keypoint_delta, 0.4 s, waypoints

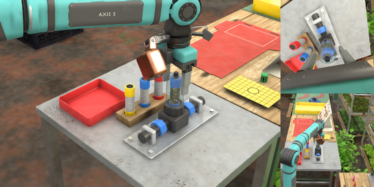R 99 610 970, 0 100 0, 54 0 -84, 73. Camera 762, 0 55 83, 100 -1 0

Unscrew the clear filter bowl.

R500508499517500476483501528
